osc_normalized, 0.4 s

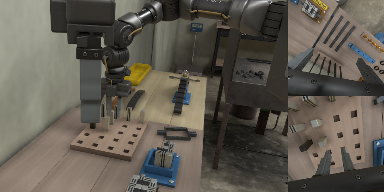R 541 -409 112, -2 2 -100, -93 38 2, 26. L 613 156 406, 0 0 -100, 0 100 0, 110. Base. Camera 608 494 537, -17 -91 -36, -98 16 8

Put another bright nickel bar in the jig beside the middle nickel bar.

[0.115, -0.180, -0.090, -0.006, -0.018, 0.001, 0.53, 0.000, 0.000, 0.000, 0.000, 0.000, 0.000, -1.00, 0.000, 0.000, 0.000]
